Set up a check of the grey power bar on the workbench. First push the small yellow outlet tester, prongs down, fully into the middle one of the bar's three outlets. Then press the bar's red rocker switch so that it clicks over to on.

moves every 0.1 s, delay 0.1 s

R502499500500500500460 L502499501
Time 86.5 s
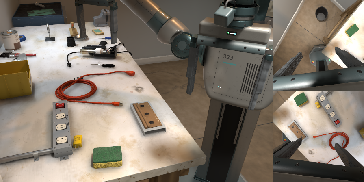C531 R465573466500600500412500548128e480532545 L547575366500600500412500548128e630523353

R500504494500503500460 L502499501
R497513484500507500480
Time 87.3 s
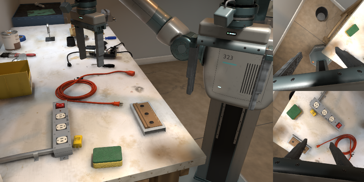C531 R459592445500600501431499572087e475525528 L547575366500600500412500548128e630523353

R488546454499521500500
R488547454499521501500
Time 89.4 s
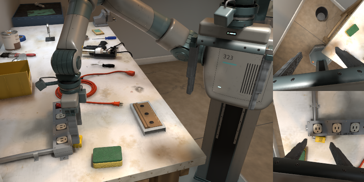C531 R449639411500600500489500599087e464529484 L547575366500600500412500548128e630523353

hold
R501511500
R500523500
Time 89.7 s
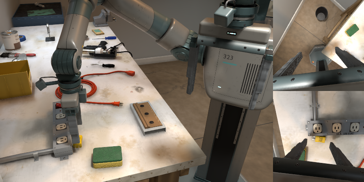C531 R449639411500600500489500599087e464529484 L547575366500600500412500548128e630523353

R500529501
R500525500
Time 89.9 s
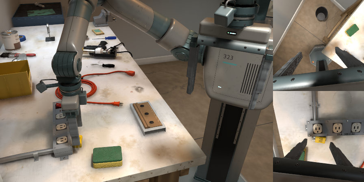C531 R448643411500600500489500599087e463532482 L547575366500600500412500548128e630523353

R501519500499500500500
R502514501
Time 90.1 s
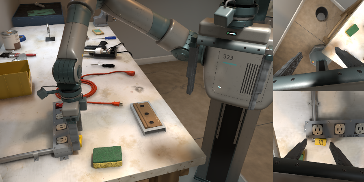C531 R448647411500600500489500599087e462532481 L547575366500600500412500548128e630523353

R502510501
R502506501
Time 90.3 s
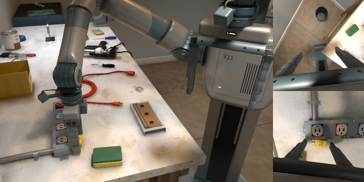C531 R448651411500600500489500599087e461534480 L547575366500600500412500548128e630523353

R501503500
hold
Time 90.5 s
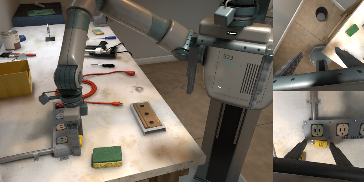C531 R448652411500600500489500599087e461535480 L547575366500600500412500548128e630523353

R501499500
hold
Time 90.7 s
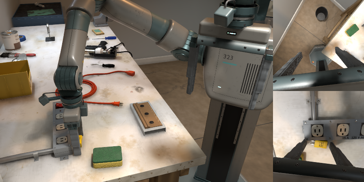C531 R448652411500600500489500599087e461535480 L547575366500600500412500548128e630523353

hold
R501499501500500500469
hold
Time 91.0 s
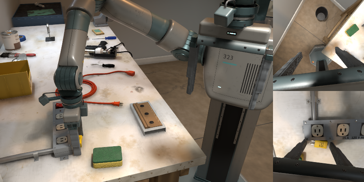C531 R448652411500600500489500599078e461535480 L547575366500600500412500548128e630523353

hold
hold
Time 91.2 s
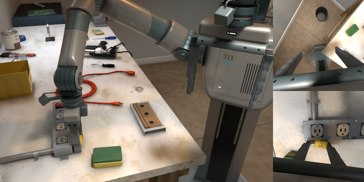C531 R448652411500600500489500599060e461535480 L547575366500600500412500548128e630523353

R502492501500498500500
R504482504500494500500
R509474508500489500500
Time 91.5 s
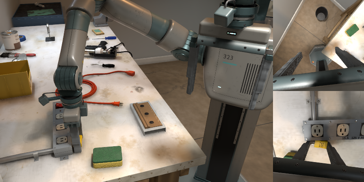C531 R448651411500600500488500599060e461534481 L547575366500600500412500548128e630523353

R514472515501485500500
R519477520501481500500
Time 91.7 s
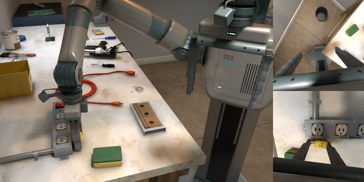C531 R449648412500600500483501599060e462533483 L547575366500600500412500548128e630523353

R522484523500480500500
R524491526500479500500
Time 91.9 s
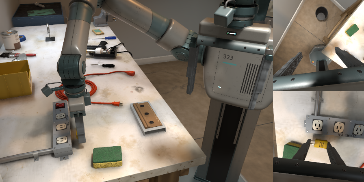C531 R452643415500600500473500596060e462532488 L547575366500600500412500548128e630523353

R524496527500479500500
R524501527501479500500e500502521
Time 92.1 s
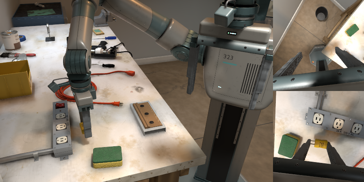C531 R457642421500600499458501591060e463531496 L547575366500600500412500548128e630523353

R524506525501479500500e499504518
R521511522501481500500e497507514
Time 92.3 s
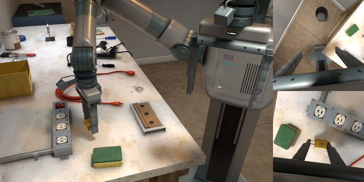C531 R461642425500600500446500584060e463532500 L547575366500600500412500548128e630523353

R517515518500483500500e495510509
R512517513500487500500
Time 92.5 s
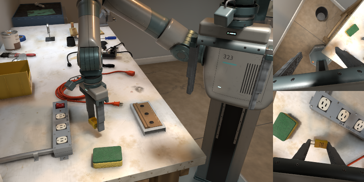C531 R464644429500600500437500578060e462533503 L547575366500600500412500548128e630523353

R508518509500491500500
R505515505500494500500
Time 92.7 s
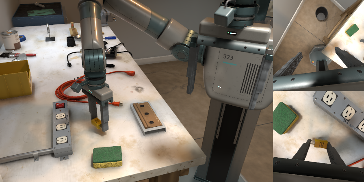C531 R466647431500600500432500573060e462534503 L547575366500600500412500548128e630523353

R503511502500496500500
R502507501
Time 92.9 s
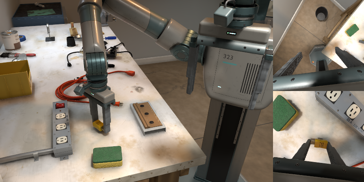C531 R467650432500600500429500570060e461535503 L547575366500600500412500548128e630523353

hold
hold
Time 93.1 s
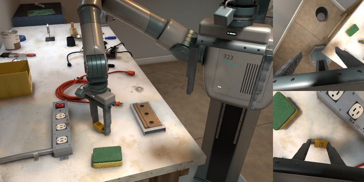C531 R467652432500600500428500569060e460536502 L547575366500600500412500548128e630523353

hold
R501498500500500500514
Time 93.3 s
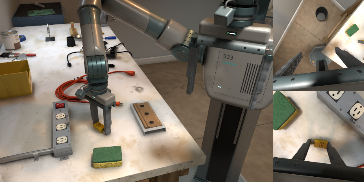C531 R467652432500600500428500569060e460537502 L547575366500600500412500548128e630523353

hold
hold
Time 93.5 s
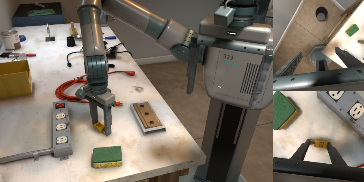C531 R467652432500600500428500569074e460537502 L547575366500600500412500548128e630523353

hold
R502497501
R502490501
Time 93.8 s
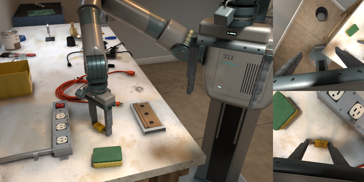C531 R467652432500600500428500569074e460536502 L547575366500600500412500548128e630523353

R502481501
R501471501501503499500
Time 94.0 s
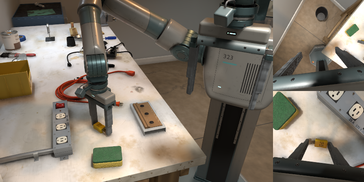C531 R467650432500600500428500569074e460536503 L547575366500600500412500548128e630523353

R500466503503507498500
R499473504504512496500
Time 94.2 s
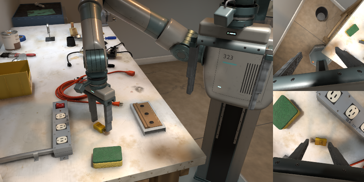C531 R467644432501600501430500571074e462534505 L547575366500600500412500548128e630523353

R499484505505516494500
R499493506506519492500
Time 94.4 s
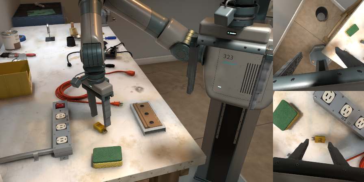C531 R466640433505600503437500577074e463533506 L548575366500600500412500548128e630523353

R499496506506520492500
R499497506506520492500
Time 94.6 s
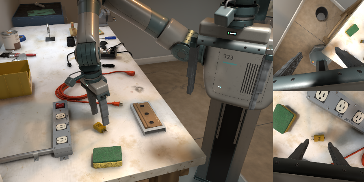C531 R466640434510599506446500584074e463533505 L547575366500600500412500548128e630523353

R500498505505520492500
R500498505504520491500e497506499
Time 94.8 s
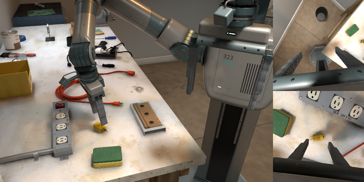C531 R466639435515599508454500589074e462533505 L547575366500600500412500548128e630523353

R499498505503520491500
R499497504503519490500
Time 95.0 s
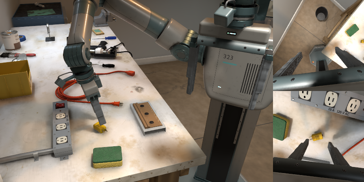C531 R465639436523597507469500595074e462535506 L547575366500600500412500548128e630523353

R499497504503519490500
R499498503502519490500
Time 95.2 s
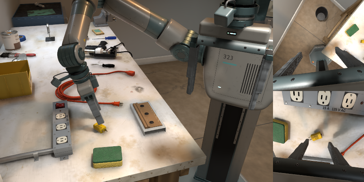C531 R465639436528596507477500597074e461536507 L547575366500600500412500548128e630523353

R499498503501520491500
R499498503501520491500
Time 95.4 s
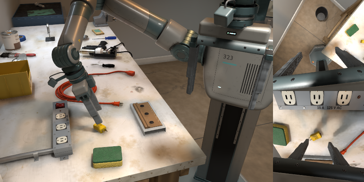C531 R464639437536593503492500600074e460539510 L547575366500600500412500548128e630523353

R499498503500520491500
R499498502499520490500
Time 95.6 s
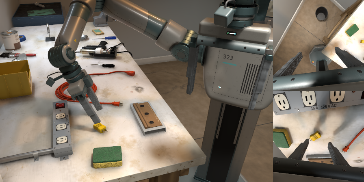C531 R464639437541591498504500600074e459542513 L547575366500600500412500548128e630523353

R499498502499520490500
R499498502498520490500e498516519
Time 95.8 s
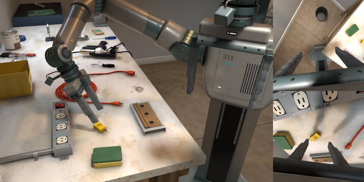C531 R463639437546588492516500599074e459545517 L547575366500600500412500548128e630523353

R499498501498520490500
R498498501497519491500
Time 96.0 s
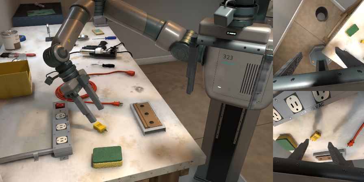C531 R463638437550585485528500596074e459547521 L547575366500600500412500548128e630523353

R498498501497519491500
R497499501496520491500
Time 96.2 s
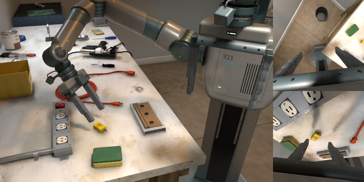C531 R462638438553582478539500592074e459551525 L547575366500600500412500548128e630523353

R497499500495520491500
R498501499495520492500
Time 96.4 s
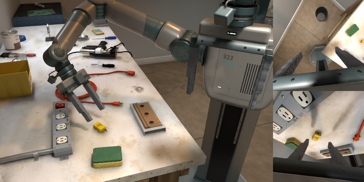C531 R461638438554578469550500586074e460554530 L547575366500600500412500548128e630523353

R499503498495519493500
R503513495496516494500
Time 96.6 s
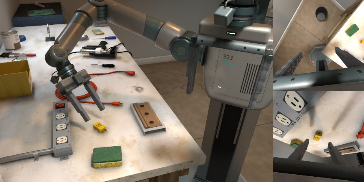C531 R461639437553576462558500581074e461555533 L547575367500600500412500548128e630523353

R507524492496512495500
R511529490497507497500
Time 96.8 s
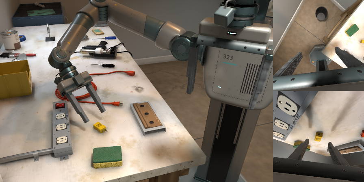C531 R462642436552572454567500574074e461558536 L548575366500600500412500548128e630523353

R512528490
R510517493
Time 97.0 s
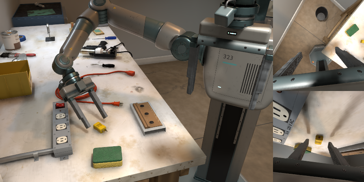C531 R463648434552570451569500573074e460562536 L547575366500600500412500548128e630523353

hold
R503501499
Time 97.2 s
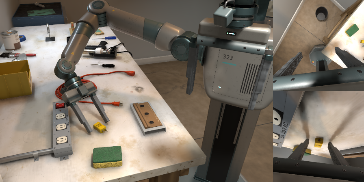C531 R464650433552570451569500573074e460564536 L547575366500600500412500548128e630523353

hold
hold
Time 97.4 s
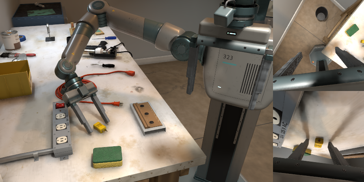C531 R465650433551571451569500573074e459564536 L547575366500600500412500548128e630523353

hold
hold
R501498501500500500460
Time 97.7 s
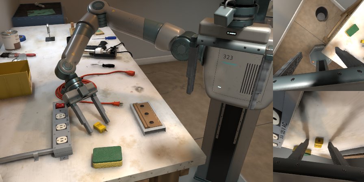C531 R465650433551571451569500573074e459564536 L547575366500600500412500548128e630523353

R501498501500500500460
R501498501500500500460
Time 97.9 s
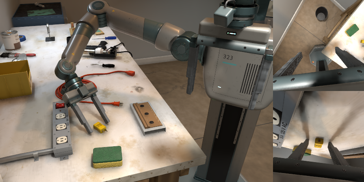C531 R465650433552571451569500573044e459564536 L547575366500600500412500548128e630523353

R502499501500500500460
R502499501500500500466
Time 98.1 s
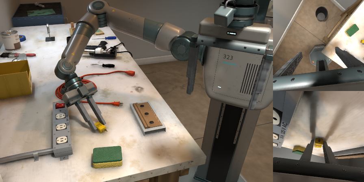C531 R465650433552570451569500573029e459564536 L547575366500600500412500548128e630523353

hold
hold
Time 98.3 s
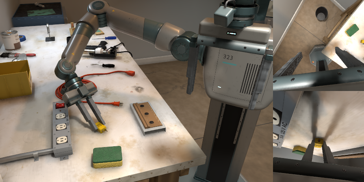C531 R465650433552570451569500573028e459564536 L547575366500600500412500548128e630523353

hold
R501492501501499502500e500492496
R500480501503497504500e502480493
R498466501506494507500
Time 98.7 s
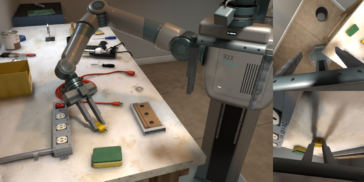C531 R464649433551571452568500573028e460561535 L547575366500600500412500548128e630523353

R496458502509491511500
R493458502511489514500
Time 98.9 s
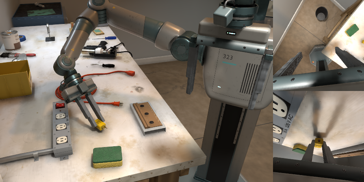C531 R464643433550575457566500576028e461554533 L547575366500600500412500548128e630523353

R491463501511488515500
R489471500511487515500e508455465
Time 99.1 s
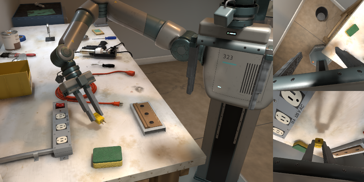C531 R463638433547581463562500579028e462550531 L547575366500600500412500548128e630523353

R488477500510487516500
R487482500510487517500
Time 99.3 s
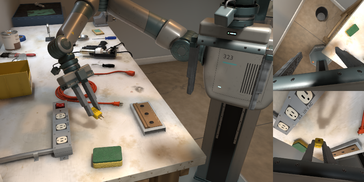C531 R460631433540588475554500584028e464538522 L547575366500600500412500548128e630523353

R486485499509487517500
R486488499508487518500
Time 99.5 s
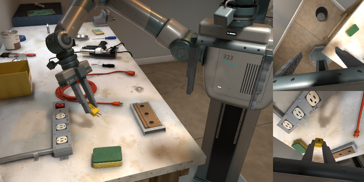C531 R458629433534592481549500587028e465534520 L547575366500600500412500548128e630523353

R485490499507487518500
R484492498506488518500
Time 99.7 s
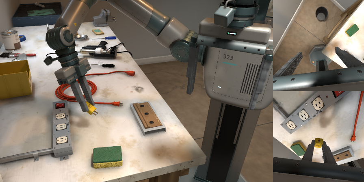C531 R455627433523597490540500592028e468526512 L547575366500600500412500548128e630523353

R483493498506488519500
R484494497506488519500
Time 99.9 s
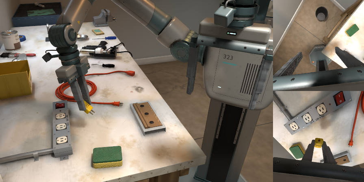C531 R452625433513599495533500594028e471522508 L547575366500600500412500548128e630523353

R484495497505487519500e506489483
R483496496504487519500e499500492
